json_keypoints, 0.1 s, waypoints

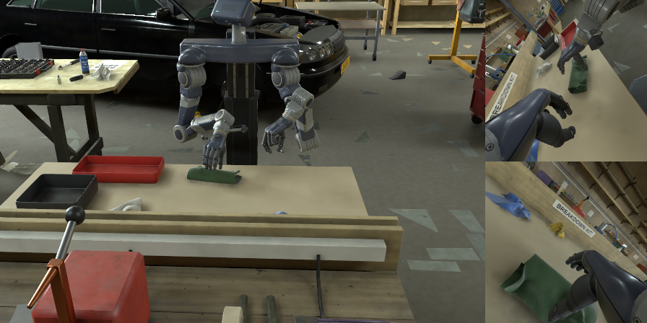R 384 -76 876, 38 -7 -92, 91 -18 38, 94, tips 15 -8 124, 21 101 125, 3 101 125, -13 101 122, -27 97 106. L 385 162 962, 8 2 -100, -27 96 0, 22, tips 15 -29 124, 24 -65 125, 6 -66 125, -10 -40 66, -22 -39 60. Base. Camera 2168 138 1744, -90 -5 -43, -5 100 -1
{"right": {"points": [339.1, -68.0, 986.8, 332.4, -66.3, 854.2, 435.9, -86.5, 897.7], "thumb": [14.9, -8.0, 124.3], "index": [21.0, 101.3, 125.1], "middle": [3.5, 100.8, 125.0], "ring": [-12.7, 101.5, 121.5], "little": [-27.3, 97.4, 105.9]}, "left": {"points": [375.1, 159.3, 1081.7, 379.7, 182.1, 962.1, 390.8, 142.0, 962.2], "thumb": [14.9, -28.7, 124.4], "index": [23.9, -65.2, 125.2], "middle": [6.2, -65.7, 125.4], "ring": [-10.1, -40.5, 65.8], "little": [-21.6, -38.8, 59.5]}, "base": [0.0, 0.0, 0.000]}

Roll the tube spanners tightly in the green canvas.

{"right": {"points": [332.2, -64.8, 984.4, 333.0, -64.9, 851.4, 434.3, -84.1, 901.4], "index": [21.0, 101.5, 125.1], "middle": [3.6, 101.0, 125.0], "ring": [-12.8, 102.3, 121.3], "little": [-27.8, 100.5, 104.4]}, "left": {"points": [374.6, 158.9, 1082.0, 379.0, 182.2, 962.5, 390.5, 141.0, 962.5], "thumb": [14.9, -28.4, 124.9], "index": [24.1, -65.1, 125.6], "middle": [6.2, -65.7, 125.7], "little": [-21.4, -38.8, 59.6]}, "base": [0.0, -0.6, 0.000]}
